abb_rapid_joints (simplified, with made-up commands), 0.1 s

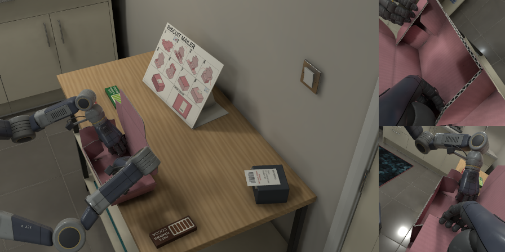R joints 22 77 -45 47 91 -106 -62, 558 -136 922, -18 6 -98, -2 100 6, 62, tips 15 9 124, 21 85 125, 4 87 125, -13 86 122, -28 88 109. L joints 19 59 -41 68 55 -87 -56, 607 115 836, 19 18 -97, -23 96 13, 11, tips 13 -29 126, 20 -42 114, 4 -69 123, -12 -73 122, -28 -74 109. Torso joints 460. Base. Camera 299 -1198 2092, 33 68 -65, 90 -44 0
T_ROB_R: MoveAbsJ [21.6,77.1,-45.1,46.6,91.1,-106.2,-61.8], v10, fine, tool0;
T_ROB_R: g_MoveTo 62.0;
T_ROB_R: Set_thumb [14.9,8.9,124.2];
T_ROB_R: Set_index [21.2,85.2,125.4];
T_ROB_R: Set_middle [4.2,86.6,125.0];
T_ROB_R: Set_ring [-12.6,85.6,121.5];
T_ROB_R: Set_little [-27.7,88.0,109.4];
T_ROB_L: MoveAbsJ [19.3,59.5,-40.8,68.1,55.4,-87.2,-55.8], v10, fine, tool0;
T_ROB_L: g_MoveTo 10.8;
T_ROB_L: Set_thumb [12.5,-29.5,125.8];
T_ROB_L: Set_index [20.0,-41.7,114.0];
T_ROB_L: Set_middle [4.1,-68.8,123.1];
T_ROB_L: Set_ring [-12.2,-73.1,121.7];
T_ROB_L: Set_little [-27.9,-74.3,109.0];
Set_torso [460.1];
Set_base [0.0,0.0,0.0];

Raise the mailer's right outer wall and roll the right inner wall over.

T_ROB_R: MoveAbsJ [22.9,76.5,-47.5,53.3,86.5,-103.8,-53.6], v300, fine, tool0;
T_ROB_R: g_MoveTo 63.2;
T_ROB_R: Set_thumb [15.1,8.3,124.2];
T_ROB_R: Set_index [21.1,85.6,125.3];
T_ROB_R: Set_middle [3.9,87.8,125.4];
T_ROB_R: Set_ring [-12.6,86.0,121.5];
T_ROB_R: Set_little [-27.6,87.9,109.4];
T_ROB_L: MoveAbsJ [19.1,58.6,-41.3,66.6,54.9,-86.2,-56.7], v100, fine, tool0;
T_ROB_L: g_MoveTo 0.0;
T_ROB_L: Set_thumb [15.9,-34.2,125.3];
T_ROB_L: Set_index [20.0,-35.6,109.9];
T_ROB_L: Set_middle [3.9,-71.8,124.2];
T_ROB_L: Set_ring [-12.2,-73.0,121.7];
T_ROB_L: Set_little [-28.1,-74.4,109.0];
Set_torso [459.0];
Set_base [0.0,0.1,0.0];
